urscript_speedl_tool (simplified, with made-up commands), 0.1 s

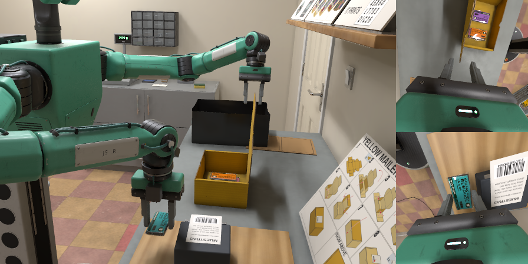R -80 467 723, 1 100 1, 99 -1 -16, 48. L 204 299 1253, -5 95 -30, -99 -1 14, 41. Base. Camera 565, 1 32 95, 100 -2 0

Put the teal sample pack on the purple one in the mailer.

right: speedl(in_tool([0.140, 0.037, -0.063, 0.03, 0.00, 0.62]), a=5)
right: rq_move(166)
left: speedl(in_tool([0.000, 0.000, 0.000, 0.00, 0.00, 0.00]), a=5)
left: rq_move(160)
set_base([0.000, 0.000, 0.00])
